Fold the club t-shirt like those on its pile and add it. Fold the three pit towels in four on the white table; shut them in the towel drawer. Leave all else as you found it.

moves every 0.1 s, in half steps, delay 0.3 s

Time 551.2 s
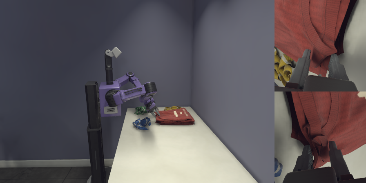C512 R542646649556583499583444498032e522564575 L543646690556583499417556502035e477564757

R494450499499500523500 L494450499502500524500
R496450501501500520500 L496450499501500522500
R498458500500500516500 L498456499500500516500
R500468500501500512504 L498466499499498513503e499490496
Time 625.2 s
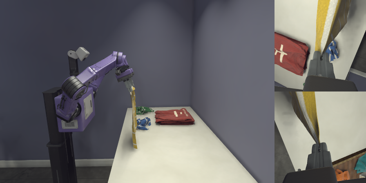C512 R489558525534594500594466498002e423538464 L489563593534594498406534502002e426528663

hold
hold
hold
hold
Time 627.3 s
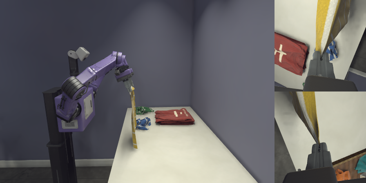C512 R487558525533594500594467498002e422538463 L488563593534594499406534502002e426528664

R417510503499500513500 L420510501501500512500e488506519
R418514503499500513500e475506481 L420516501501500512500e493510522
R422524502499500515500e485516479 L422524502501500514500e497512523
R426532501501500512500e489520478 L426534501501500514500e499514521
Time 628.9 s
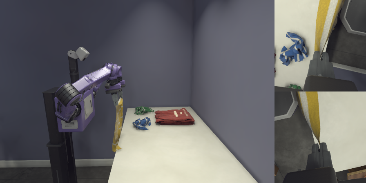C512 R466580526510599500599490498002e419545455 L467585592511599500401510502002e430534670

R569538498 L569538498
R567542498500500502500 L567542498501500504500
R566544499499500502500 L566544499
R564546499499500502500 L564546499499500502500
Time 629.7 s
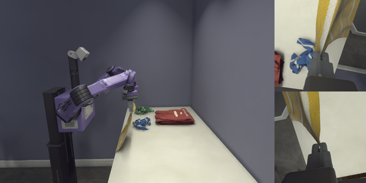C512 R488591526506600500600494498002e433548462 L490596592506600501400506502002e442541662

R561550498499500502500e539526526 L562550500
R561550498500500502500 L562550500499500502500
R562550500500500502500 L562550500499500502500e535542473
R560550500500500502500 L562550500e534544471
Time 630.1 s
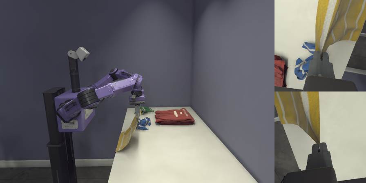C512 R499599525504600500600496498002e440553466 L500604592504600500400504502002e449546658

R559552498500500502500 L559552498500500502500
R557552499499500502500 L555550499500500502500
R545544500 L545542500
R533532500500500502500 L533532500
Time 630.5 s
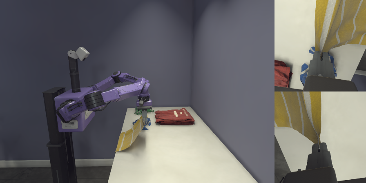C512 R510608525502600500600498498002e446557470 L512613592501600500400501502002e455553654

R518516500 L518518500500500500500
L508508500
hold
R500500500
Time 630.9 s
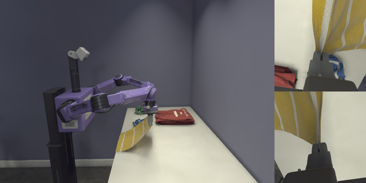C512 R518616525500600500600500498002e451561475 L519620592500600500400500502003e459558649

hold
hold
hold
hold
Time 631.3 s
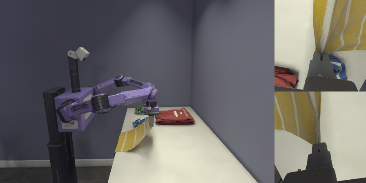C512 R520617525500600500600500498002e451562476 L521622592500600500400500502003e459559648

hold
hold
hold
hold
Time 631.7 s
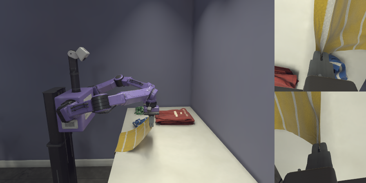C512 R520617525500600500600500498002e452562476 L521622592500600500400500502003e459559648

hold
hold
hold
hold
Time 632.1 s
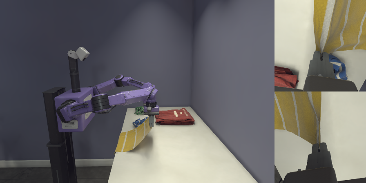C512 R520617525500600500600500498002e452562476 L521622592500600500400500502003e459559648

hold
hold
hold
hold
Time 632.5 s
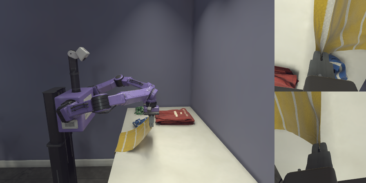C512 R520617525500600500600500498002e452562476 L521622592500600500400500502003e459559648

hold
hold
hold
hold
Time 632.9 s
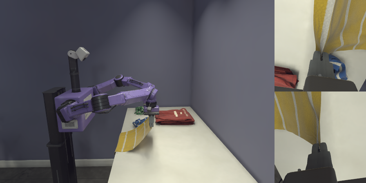C512 R520617525500600500600500498002e452562476 L521622592500600500400500502003e459559648

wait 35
R510504500499500496500 L510504500499500496500
R522510499500500492500 L522510499498500492500
R537520499499500486500 L536518497499500488500
R549526499500500482500e512522505 L549526497500500484500
R555530499499500480500e512526507 L555530497499500480500
R557532499499500478500e512526507 L557532499499498478500
R555534499499500478500e510524506 L557532499499500478500
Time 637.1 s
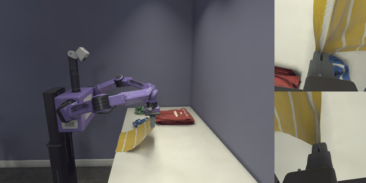C512 R523618525504600500600496498002e452563477 L524623592504600500400504502003e460560647

R555534499498500476500e510522506 L555534499499500478500
R555534499500500475500e507524503 L553536500498500476500
R553536500500500475500 L553536500498500476500
R553536498500500475500 L553538500500500475500
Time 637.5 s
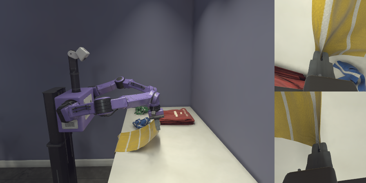C512 R532624525515599500599485498002e454567478 L533629591515599500401515502003e461564645

R549538499499500478500 L551536498501500477500e508528490
R541532499500500482500 L541532499500500482500
R531524499501500485500 L529522499499500486500
R518512500500500490500 L516514500500500490500
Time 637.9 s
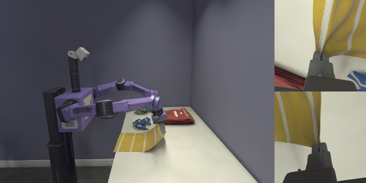C512 R541630525528596499596472498002e456571479 L543635591528596499404528502002e463567643

hold
hold
hold
hold
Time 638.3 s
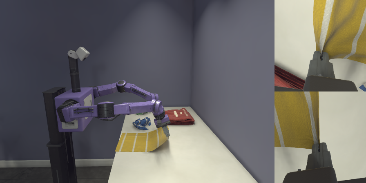C512 R547634524536593499593464498002e456573480 L548639591536593499407536502002e464571642

hold
R498498500 L498498500
R488492501500500502500 L490490502499500502500
R478484501499500506500 L478482503499500506500
R462474503500500510500 L462472505500500510500
R450466504501500514500e488480482 L450466504501500514500
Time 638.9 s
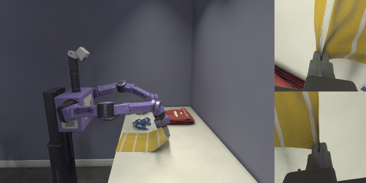C512 R547635524538593499593462498002e456573480 L548640591537593499407537502002e464571642

R441464504500500516500e485482479 L442464506502500516500
R437464505500500518500 L437464505500500516500
R435468505500500518500 L435468505500500518500
R433472506500500518500 L433474506500500518500
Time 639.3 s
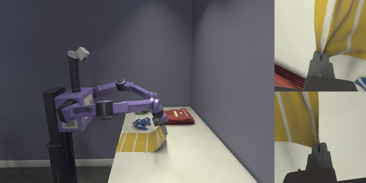C512 R542631525533594499594467498002e455571478 L543636591533594499406533502002e462567645

R430478506500500516500 L430478506500500518500e486480528
R429480505500500516500 L430480506500500516500e485482530
R427484505500500516500 L428482507500500516500e485482530
R430484506502500516500 L428484507500500516500e482480529
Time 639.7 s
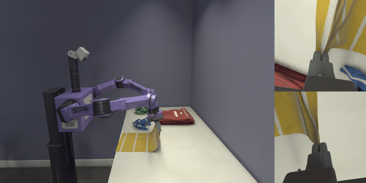C512 R532626526524597499597476498002e452567474 L533631592524597499403524502002e460562649

R428488507502500516500 L427488505502500516500e482480527
R428490507499500515500 L427490505501500514500e483482525
R427496505499500513500 L429496505501500512500
R430502506500500510500 L433502506500500510500
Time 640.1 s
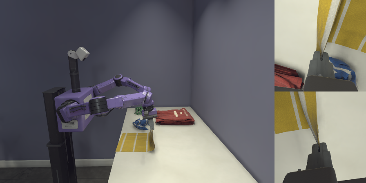C512 R520623526516599500599484498002e449564471 L521627593515599499401515502002e457559655

R432512506 L438512507
R435520505e481506474 L444520505
R439530504 L448528504
R444536505 L454534505
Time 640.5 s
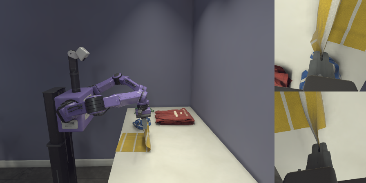C512 R508622527509600500600491498002e445561467 L510626594509600500400509502002e454556659

R456534504 L464532504e496512517
R468528504 L476526504
R482516502 L488516501
hold
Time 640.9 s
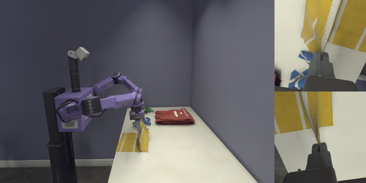C512 R499625528508600500600492498002e442562463 L501630595507600500400507502002e452555663

hold
hold
L498500500
hold
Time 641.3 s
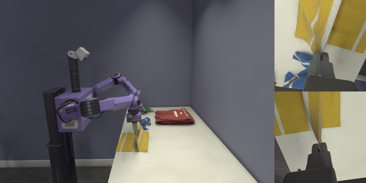C512 R494629529507600500600493498002e441564461 L498634595507600500400507502002e452556664

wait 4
R492508502 L494506501500500498500
R482516502500500498500 L486514501499500496500
R470528505499500496500 L478524503500500492500
R462536505500500492500 L472532503499500488500
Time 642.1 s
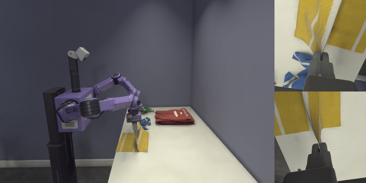C512 R494629529507600500600493498002e441564461 L497634595507600500400507502002e452556665

R456542506500500492500 L468536504499500486500
R454544507500500492500 L466538506499500486500
R454544507500500492500e490520482 L464538504501500485500
R456544504500498492500e493524487 L464538504501500485500
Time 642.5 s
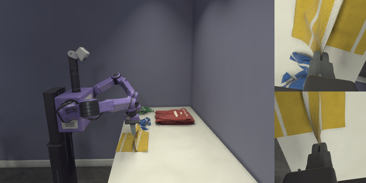C512 R491633529509600500600491498002e440565460 L495637596510599500401510502002e451557666

R456544504500500492500 L464538504501500485500
R454544505500500492500 L466536504499500486500e498510511
R454544505501500494500 L466538504498500484500e500512508
R454546505499500494500 L466538504498500484500e501510506
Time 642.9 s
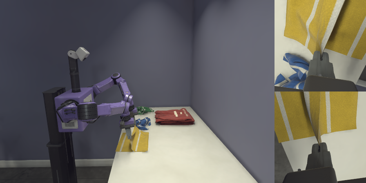C512 R483640530514599500599486498002e438568457 L490643597519598500402519502002e450557668

R456546504499500494500 L466538504500500484500e506512499
R456546504501500494500 L466538502500500484500
R456546504 L466538502500500484500
R458544504501498496500 L466536502500500484500
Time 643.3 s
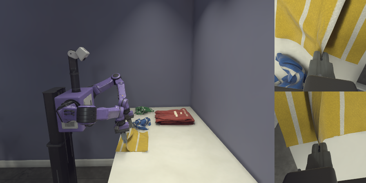C512 R475648531519598500598481498002e438571455 L483650597528596499404528501002e449558670

R464536503499500496500 L471530501499500486500
R474526502499500496500 L478522501500502490500
R484516502 L488512501
hold
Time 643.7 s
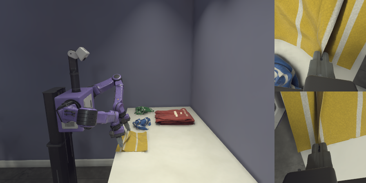C512 R469655532522598500598478498002e438574455 L478656598536593499407536501002e451561669

L498502500500500498500
hold
hold
L500500500
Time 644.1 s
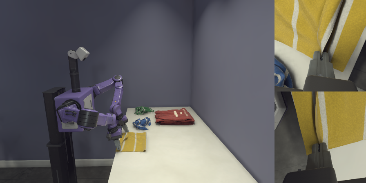C512 R464660532523597499597477498002e439575455 L475660598541591499409541502002e452562668

R500498498500500500510 L500498500500500500510
R498496499500500502508 L498496500500500500508
R498494499501500504510 L496494501500500500515
R496492501 L494492501
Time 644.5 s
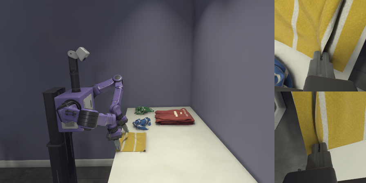C512 R464660532523597499597477498002e439575455 L475660598542591499409542502002e452562668

R496492501499500506513 L494492499500500500510
R496492501499500506500 L496492499
R494490499500500508504 L490490500501500504506
R488488501500500508500 L478486501502500508500
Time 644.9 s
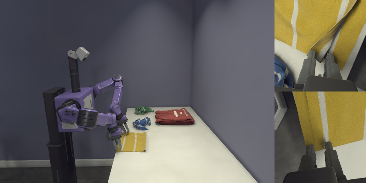C512 R464659532522598500598478498030e438575455 L474659598542591499409542502030e452562668

R484478500501500512507e493494496 L467474502502500516510e484482512
R482462500500500516500e490486494 L464458503502500524500e476474520
R489446496501500520506e486480493 L470444505501498531503e468470528
R498434492501500522500e482472492 L481436509500500533500
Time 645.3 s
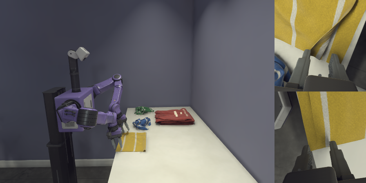C512 R462657532517599500599483498041e438573455 L472657598540592499408540502046e451560668

R509428487501500520503e479470491 L493432512499500531500
R517428484500500516500e479470491 L501430514501500529500
R525430484e482476492 L510432514500500525503
R533434484499500506500 L520436514501500520500
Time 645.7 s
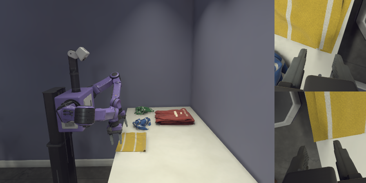C512 R461648531506600500600494498050e436571454 L467648599524597500403524502049e447556672

R543438484 L529440511500500518500
R551442482 L538442512500500516500
R555444483500500500503 L544444510499500515500
R555446483 L545446510501500512500
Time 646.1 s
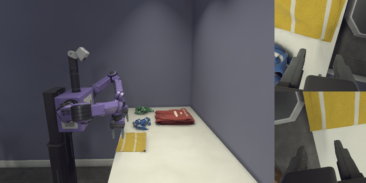C512 R465637528500600500600500498050e432566453 L469637601511599500401511502052e441553677

R550452486 L541452509500500510503
R540464488 L532464507
R527476492 L522476505
L513488503500500502500
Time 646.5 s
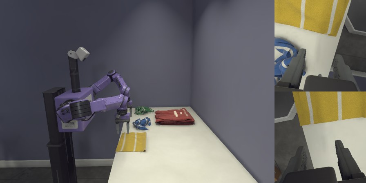C512 R474627525500600500600500498053e432563453 L476627603502600500400502502052e440551677

L504494501
hold
hold
hold
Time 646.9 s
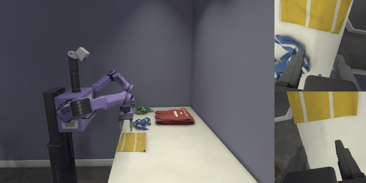C512 R479623524500600500600500498053e432561454 L480623604500600500400500502055e440549675

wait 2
R511500512500492500500 L496502499500492500500
R524500525500482500500 L493506497500482500500
R541502542500470500500e546504538 L489510496500470500500e500496498
R552502553500460500500e557506548 L486514495500460500500e499494496
R556504561500454500500e558508554 L484516494500454500500
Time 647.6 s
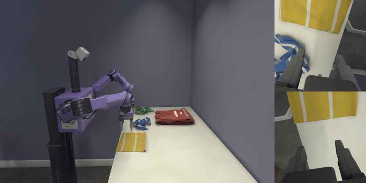C512 R479623525500600500600500500053e433561455 L480623604500600500400500500055e440549675

R555504565500452500500e558508560 L484518492500452500500
R553504568500452500500e556512563 L484520492500452500500
R551504568502452500500 L484520492500454500500
R547506569501452498500 L484522494500454500500
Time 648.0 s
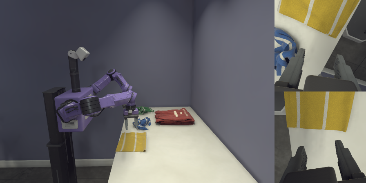C512 R488624533499600499597501523053e441561462 L477626603500600500403500477055e440548675

R543508570501452498500 L484524494500452500500
R540508573501452498500 L486526493500452498500
R536510574502452500500 L486526491500452498500e502490483
R531512577502452500500 L486528493500454500500e504492483
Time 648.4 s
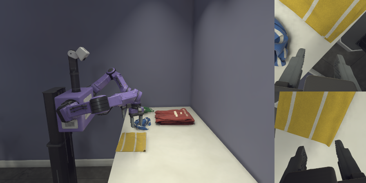C512 R496625545499600500587501549053e450563473 L475629602500600500412500452055e440546672

R529518577500452500500 L486530493500454500500e506492482
R527526580500452498500 L486532493500452500500e508490480
R526536582500452498500 L486534493500452500500
R522546585501452498500e526548582 L488536493500452500500
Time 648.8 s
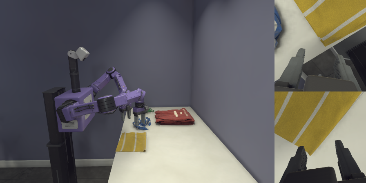C512 R502626557499600500571501571053e457566485 L472634600500600500429500430055e440543669

R522554585501452498500e520552584 L488540493500454500500
R521564588502454500500e512558586 L488542493500454500500
R519570588502454500500e508558593 L488544493500454500497
R515576591502452500500e502562596 L490546494500452500500
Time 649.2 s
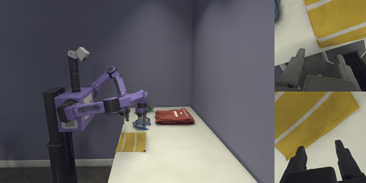C512 R506632571499600499549501587053e462572498 L470640599500600500451500413055e441542665

R511576588501454498500e492558596 L490546494498454500500
R507566574501460498500 L491540496500462500500
R505552554500472498500 L493532496500472500500
R502546533500484498500 L495532497500484498500e512508481
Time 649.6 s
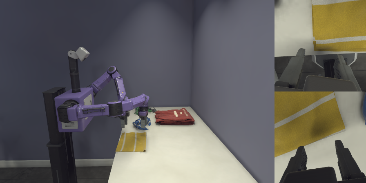C512 R509644585499600500523501597053e463582514 L469647598500600501477501403055e444541660

R501544514501492498500 L497536497
R501546504 L500544498
R500544500 L500544500
R500532500 L500532500
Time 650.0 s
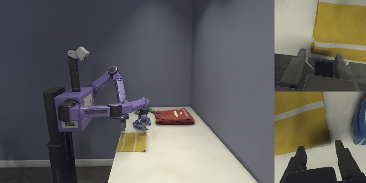C512 R510653594499600499508501600053e461589527 L468653597500600500492500400052e446540655

L500516500
L500504500500500500500
hold
hold
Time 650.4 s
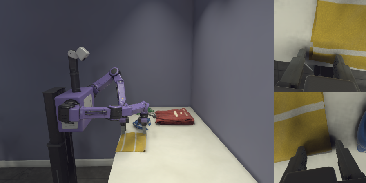C512 R510660595500600500507500600053e461592527 L467660597500600500493500400052e450543652

hold
R501504498 L500504500
R503508497 L500508500
R503512497 L500512500
R502512500 L500512500
R500512500 L500512500
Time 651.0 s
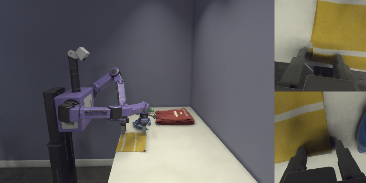C512 R510660595500600500507500600053e461593527 L467660597500600500493500400052e450544651

R498510500 L500512500
R498508500
hold
hold
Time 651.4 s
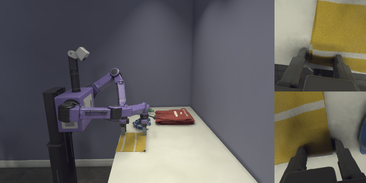C512 R510662594500600500507500600053e461593528 L468662597500600500493500400052e451544650

hold
R501502496500502500491 L499504496500500502493
R500502492500502500484 L500504492500500502486
R500502490 L500504490e505506495
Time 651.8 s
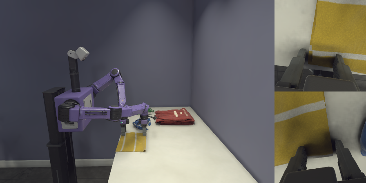C512 R510663594500600500507500600053e460594528 L468663597500600500493500400051e451545650

R500502490500500500490 L500504490500500500490e504506493
R499502488500500500490 L499504488500500500490e504504491
R499502488500500500494 L500502490500500500494e504502489
R501502487 L499502488e505502488
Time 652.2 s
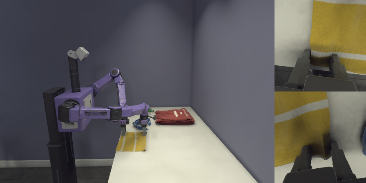C512 R510663593500600500508500600027e461594527 L468663596500600499493499400028e452545650

R501502487500500500493 L499504488502500500492e505502488
R501502487 L499504488
R499502488500500500493 L499504488500500500495
R501502487 L499504488
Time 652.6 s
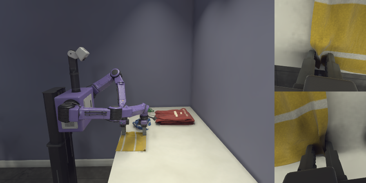C512 R510663592500600500508500600021e461593525 L467663595500600499493499400021e452546649

R502502489 L497504488
R502502491 L498504490
R500502492
R501502494 L499504496
